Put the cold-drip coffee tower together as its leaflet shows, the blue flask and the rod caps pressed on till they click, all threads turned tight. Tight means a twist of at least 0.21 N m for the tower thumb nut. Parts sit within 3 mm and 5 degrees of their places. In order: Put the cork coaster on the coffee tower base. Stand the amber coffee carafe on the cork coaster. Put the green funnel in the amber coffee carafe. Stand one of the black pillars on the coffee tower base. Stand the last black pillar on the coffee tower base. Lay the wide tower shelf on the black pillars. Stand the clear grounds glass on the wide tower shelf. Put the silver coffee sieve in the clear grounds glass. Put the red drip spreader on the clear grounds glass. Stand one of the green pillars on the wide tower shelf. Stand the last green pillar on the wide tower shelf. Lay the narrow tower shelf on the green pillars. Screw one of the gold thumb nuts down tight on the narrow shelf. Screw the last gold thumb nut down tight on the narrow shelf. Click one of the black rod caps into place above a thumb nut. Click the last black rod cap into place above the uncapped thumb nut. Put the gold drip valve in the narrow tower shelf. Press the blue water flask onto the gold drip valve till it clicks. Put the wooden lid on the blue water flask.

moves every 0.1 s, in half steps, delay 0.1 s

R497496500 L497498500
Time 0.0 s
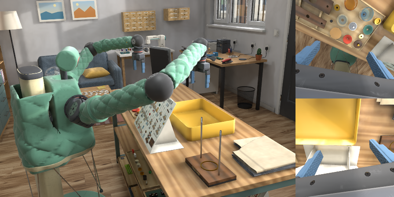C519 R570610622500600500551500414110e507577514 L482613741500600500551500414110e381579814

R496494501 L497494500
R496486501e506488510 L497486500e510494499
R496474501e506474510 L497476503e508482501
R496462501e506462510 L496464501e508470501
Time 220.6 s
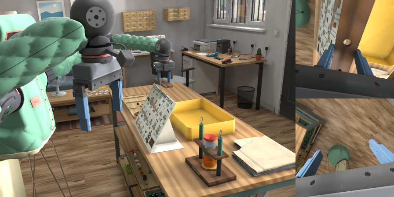C519 R473559392500600500455500411110e363560365 L523609628500600500595500531047e436554720

L538496400e582486417
L538496402e578492416
L541496400e577492408
L541498403e573494407
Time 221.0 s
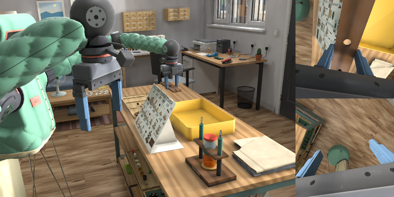C519 R473559392500600500455500411110e363560365 L532609606500600500595500531047e451550703

L539498401500498500500e570498404
L538496400e566498399
L538498400e562502397
L539496401e558504396
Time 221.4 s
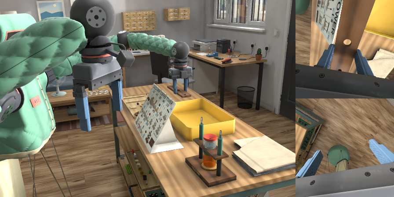C519 R473559392500600500455500411110e363560365 L541609583499600501595500532047e464549684

L539496404e553506395
L539498401e550510389
L538500400e548512383
L538502402e542514383
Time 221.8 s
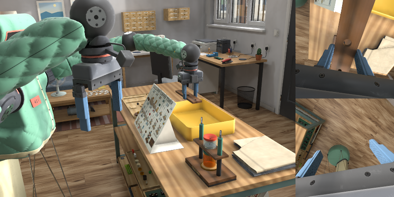C519 R473559392500600500455500411110e363560365 L550609562499600501595500532047e473549663

L539508401e540520377
L539514404499498498500e534526377
L538520405
L536524409
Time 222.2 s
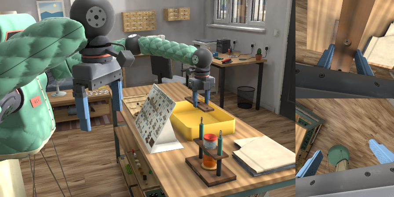C519 R473560392500600500455500411110e363560365 L559613539499600500595501533047e480552639

L532524420
L525526434
L518524453
L511518473
